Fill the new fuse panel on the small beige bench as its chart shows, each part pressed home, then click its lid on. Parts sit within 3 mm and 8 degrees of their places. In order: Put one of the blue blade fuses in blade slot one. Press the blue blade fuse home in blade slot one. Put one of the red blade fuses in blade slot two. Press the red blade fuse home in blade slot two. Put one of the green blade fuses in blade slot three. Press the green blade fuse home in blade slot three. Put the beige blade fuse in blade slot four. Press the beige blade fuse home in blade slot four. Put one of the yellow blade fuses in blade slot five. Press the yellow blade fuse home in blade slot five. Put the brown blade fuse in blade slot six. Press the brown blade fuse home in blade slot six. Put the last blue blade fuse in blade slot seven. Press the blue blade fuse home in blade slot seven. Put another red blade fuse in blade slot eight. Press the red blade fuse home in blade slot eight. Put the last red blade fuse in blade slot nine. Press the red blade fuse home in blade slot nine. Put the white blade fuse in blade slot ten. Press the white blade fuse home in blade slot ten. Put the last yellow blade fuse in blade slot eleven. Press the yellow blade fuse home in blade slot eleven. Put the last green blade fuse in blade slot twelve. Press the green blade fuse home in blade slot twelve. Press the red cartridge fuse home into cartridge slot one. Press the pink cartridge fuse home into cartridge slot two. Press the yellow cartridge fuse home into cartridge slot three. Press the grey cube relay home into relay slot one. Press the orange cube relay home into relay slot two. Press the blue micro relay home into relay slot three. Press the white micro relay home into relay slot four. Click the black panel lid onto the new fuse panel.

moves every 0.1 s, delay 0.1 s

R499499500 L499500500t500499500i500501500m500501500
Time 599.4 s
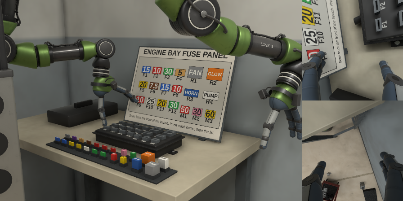C513 R590579469500600500582500557126t500425646i512574647m488574647e526495455 L469579552545588517429546447126t500575645i512426647m488426647e378517516

L499497500500501499500t500491500i500509500m500509500
L499494500501503498500t500488500i500512500m500512500
L498491500502507497500t500489500i500511500m500511500
L498490500503512497500t500489500i500511500m500511500
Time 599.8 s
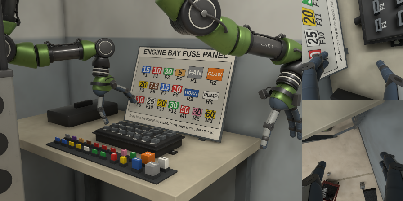C513 R590579469500600500582500557126t500425646i512574647m488574647e526494455 L469578552546587516428548449113t500566646i512436647m488436647e377517516

L498489500504517496500t500489500i500511500m500511500
L498487500505520496500t500489500i500511500m500511500
L498485501506522496500t500489500i500511500m500511500
L498483501506523496500t500489500i500511500m500511500
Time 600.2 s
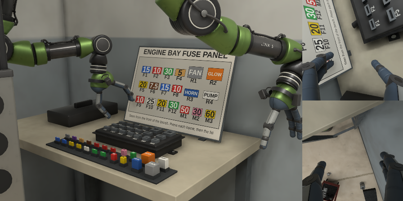C513 R590579469500600500582500557126t500425646i512574647m488574647e526494455 L469573552553584510422553469086t500552646i512449647m488449647e375516514

L499482501507523496500t500489500i500511500m500511500
L499481501507523496500t500489500i500511500m500511500
L499481500507522497500t500489500i500512500m500512500
L498481501507522497500t500488500i500512500m500512500
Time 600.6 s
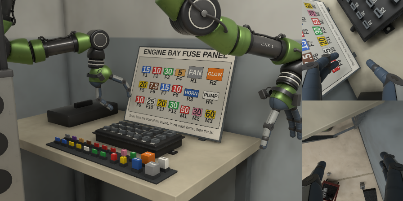C513 R590579469500600500582500557126t500425646i512574647m488574647e526494455 L469567552558581501419558495060t500539646i512462647m488462647e374515513

L498481500507522498500t500488500i500512500m500512500
L499481500508523498500t500487500i500513500m500513500
L499482500508523499500t500487500i500513500m500513500
L499482501508523499500t500487500i500513500m500513500
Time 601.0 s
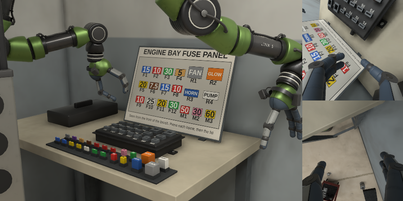C513 R590579469500600500582500557126t500425646i512574647m488574647e526494455 L469561552559580493422559521031t500524646i512476647m488476647e373515512

L499482501508522499500
L500482501509522500500t500486494i500511496m500511496
L500482501509522500500t500495499i500504499m500504499
L501483501509522501500t500487494i500510496m500510496
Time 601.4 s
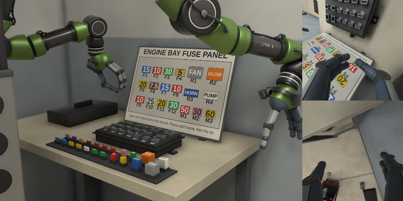C513 R590579469500600500582500557126t500425646i512574647m488574647e526494455 L469555552557581486430557543008t500512644i512487645m488487645e374515512

L501485502509522501500t500478488i500518492m500518492
L502486502508522502500t500499500i500501500m500501500
L502488502508522503500t500492497i500507498m500507498
L503490502508522504500t500511506i500493504m500493504
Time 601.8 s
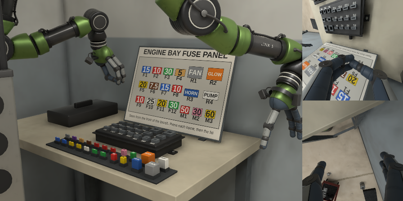C513 R590579469500600500582500557126t500425646i512574647m488574647e526494455 L469550553551584480443550565000t500503640i512494643m488494643e376516514

L503492502509522504500
L504494503509522505500
L504496503508522506500i500497501m500497501
L504497503508522507500
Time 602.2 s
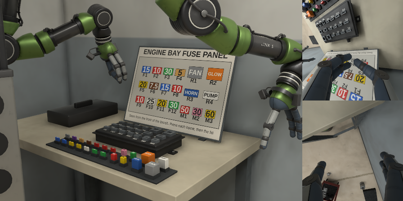C513 R590579469500600500582500557126t500425646i512574647m488574647e526494455 L471548554539589477462539584006t500512645i512489646m488489646e381518518

L504499502507522507500
L504499502507521507500
L503500501507521508500
L503500501507521509500
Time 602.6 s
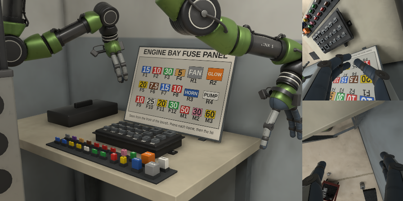C513 R590579469500600500582500557126t500425646i512574647m488574647e526494455 L472548554527593476479530593007t500512645i512488646m488488646e385519520

L502500500507521509500
L502500501507521509500
L501500500507520509500
L501500500506519509500
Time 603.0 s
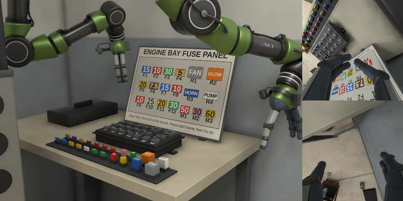C513 R590579469500600500582500557126t500425646i512574647m488574647e526494455 L473548555509598480502520598007t500512645i512488646m488488646e390520523

L500500500505517508500
L500500500505515507500
L500499500504512505500
L500499500503509504500
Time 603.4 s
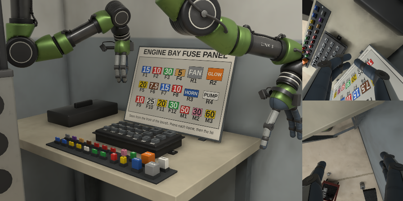C513 R590579469500600500582500557126t500425646i512574647m488574647e526495455 L473548555497599485518516597007t500512645i512488646m488488646e393520525

L499500499502506503500
hold
hold
hold
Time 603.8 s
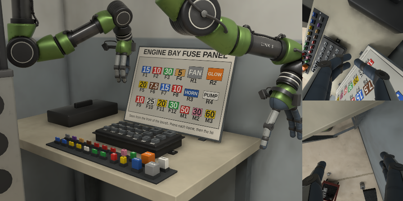C513 R590579469500600500582500557126t500425646i512574647m488574647e526495455 L473548555493599487523514596007t500512645i512488646m488488646e394520525

hold
hold
L498499500
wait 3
B497498502
B488494508
B476489516
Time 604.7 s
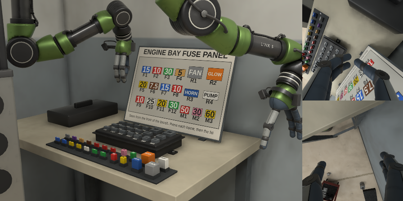C513 R589579469500600500582501558126t500425646i512574647m488574647e525495454 L471549554493599486522515596007t500512645i512488646m488488646e392520523

B465483523
B456478529
B449474534
R498498497 B445472537
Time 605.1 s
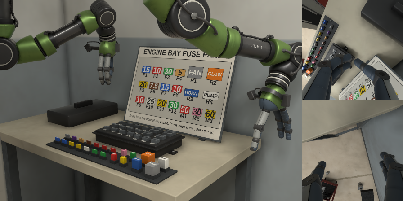C513 R578579465500600500576500564126t500425646i512574647m488574647e516496445 L453548540495599486514515598007t500512645i512488646m488488646e377520502

B445471537
B447472536
B450475534
B456478530
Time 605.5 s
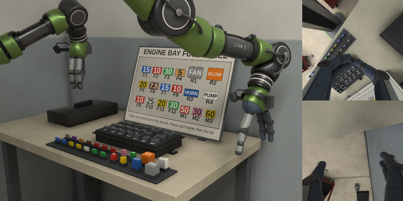C513 R567579460500600500570500572126t500425646i512574647m488574647e509495436 L436548522496599486504514599007t500512645i512488646m488488646e366520481

B465483524
L498500501 B476488517
B487494509
hold
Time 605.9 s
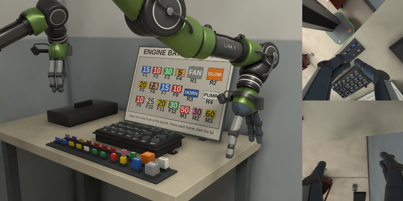C513 R560578456500600500565500576126t500425646i512574647m488574647e503494427 L425548508497599486498514599007t500512645i512488646m488488646e357520461

hold
hold
hold
hold
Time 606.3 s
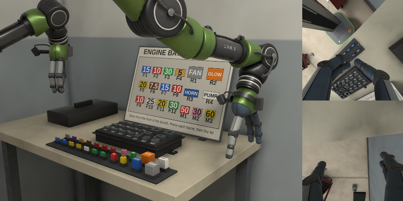C513 R561579458500600500565501576126t500425646i512574647m488574647e503494427 L426549511497599485498515599007t500512645i512488646m488488646e357520461

hold
hold
hold
hold
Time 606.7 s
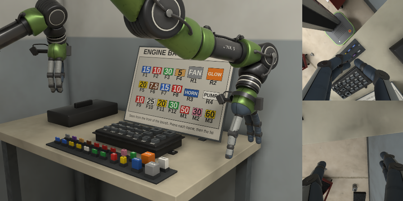C513 R560579456500600500565500576126t500425646i512574647m488574647e502495427 L425548509497599486498514599007t500512645i512488646m488488646e356520461

hold
hold
hold
hold
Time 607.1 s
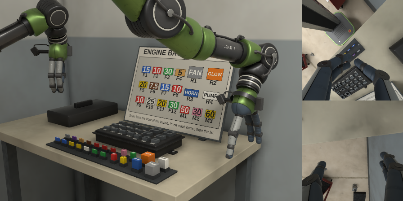C513 R561579457500600500565500576126t500425646i512574647m488574647e502495427 L425548510497599485498514599007t500512645i512488646m488488646e356520461

R498501499 L499502499
R499508500e502506502 L499508500e502509501
R499517500e502515502 L499518500e502518501
R499526500e502522502 L499526500e501525500
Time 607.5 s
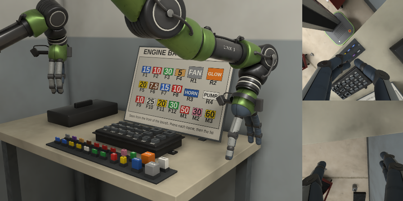C513 R560581457500600500565500576126t500425646i512574647m488574647e503497427 L425551510497599486498514599007t500512645i512488646m488488646e356522461

R499529500e503523502 L499530500e500527500
R499530499e503523502 L499531500e500527500
R499525499e501525501 L499526499e501527500
R499517499e499526499 L498518499e503524501
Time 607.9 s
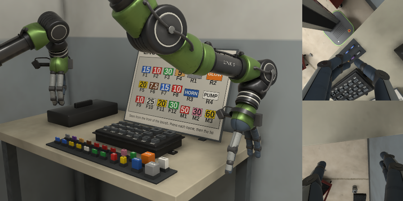C513 R560592457500600500565500576126t500425646i512574647m488574647e503505427 L425561510497599485498514599007t500512645i512488646m488488646e356531460

hold
hold
L499500500
hold
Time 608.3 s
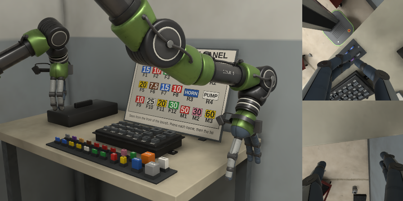C513 R561594457500600500565500576126t500425646i512574647m488574647e502510427 L425563510497599486498514599007t500512645i512488646m488488646e357535461

hold
L498505493
L496512487
L496529486501499499500
L496543489501497498500
